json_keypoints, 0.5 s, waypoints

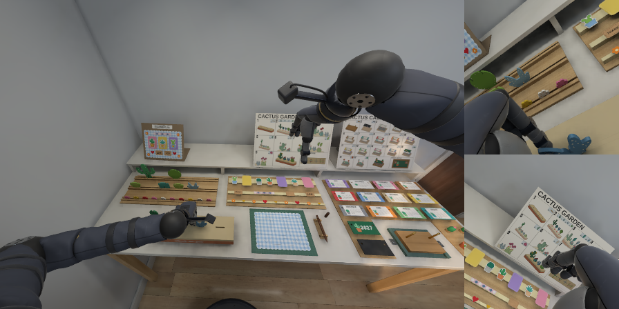R 487 -149 467, 0 0 -100, 100 0 0, 96, tips 15 -12 123, 21 106 124, 4 106 125, -13 107 122, -28 104 102. L 423 186 103, 0 -2 -100, -99 -17 0, 0, tips 15 -34 125, 17 -50 125, 7 -45 64, -10 -42 57, -22 -41 52. Base. Head 5 41. Camera 134 7 728, 75 6 -66, 8 -100 0
{"right": {"points": [486.6, -149.3, 587.3, 428.6, -149.2, 467.4, 544.6, -149.2, 467.3], "thumb": [14.9, -12.0, 123.1], "index": [21.1, 105.6, 124.2], "middle": [3.9, 106.3, 125.3], "ring": [-12.5, 106.7, 121.6], "little": [-28.1, 104.4, 102.2]}, "left": {"points": [422.5, 187.8, 223.2, 413.2, 184.2, 103.2, 433.0, 187.6, 103.2], "thumb": [14.5, -33.7, 125.2], "index": [16.9, -50.5, 125.3], "middle": [6.7, -44.9, 64.0], "ring": [-9.9, -41.6, 57.4], "little": [-21.5, -41.0, 52.0]}, "base": [0.0, 0.0, 0.000], "head": [0.080, 0.719]}

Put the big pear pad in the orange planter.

{"right": {"points": [486.7, -149.3, 587.3, 428.6, -149.3, 467.4, 544.6, -149.2, 467.3]}, "left": {"points": [422.6, 187.8, 223.1, 409.6, 183.6, 103.1, 436.7, 188.3, 103.2], "thumb": [14.6, -32.1, 124.3], "index": [15.4, -61.8, 125.5], "middle": [6.7, -43.7, 71.4], "ring": [-9.9, -40.6, 63.7], "little": [-21.6, -39.0, 57.3]}, "base": [0.1, 0.0, -0.001], "head": [0.082, 0.721]}
